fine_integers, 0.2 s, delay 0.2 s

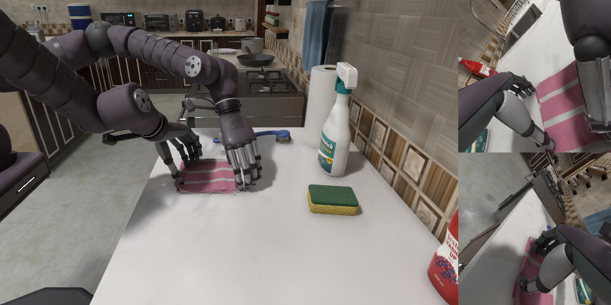R 593 128 928, 35 0 -94, 11 99 4, 60, tips 15 4 140, 21 79 141, 4 80 140, -13 81 136, -27 83 121. L 725 124 926, 13 5 -99, -24 97 1, 105, tips 15 18 140, 20 -103 141, 4 -100 140, -12 -101 136, -28 -104 121. Camera 713 -488 1306, -1 88 -47, 100 0 -1
59303,12842,92815,1669,27835,299,6000,1499,448,13968,2099,7937,14051,395,7958,14048,-1257,8061,13598,-2732,8301,12092,72535,12395,92599,-3616,29828,450,10470,1493,1789,13966,2049,-10328,14052,383,-10035,14044,-1247,-10125,13580,-2754,-10352,12068

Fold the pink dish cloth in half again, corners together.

59327,12822,92761,1669,27837,320,5996,1529,444,13971,2095,7941,14021,395,8005,14026,-1258,8067,13595,-2738,8350,12065,72430,12178,92394,-3394,29853,559,8910,1489,650,14280,2051,-9634,14148,383,-9782,14044,-1247,-9624,13580,-2754,-9852,12068
